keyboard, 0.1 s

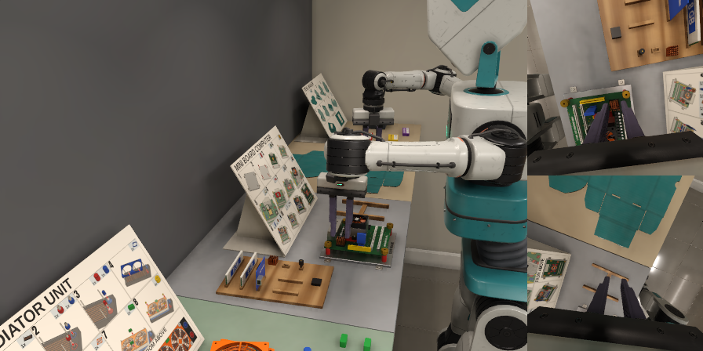R 342 554 1588, 0 100 0, 100 0 -9, 26. L 192 652 1247, -1 100 -1, -95 -1 32, 29. Base. Camera 722, -1 36 93, 100 3 0

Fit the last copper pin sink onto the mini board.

R> x1 L> a9 r14 s3 q2 z9
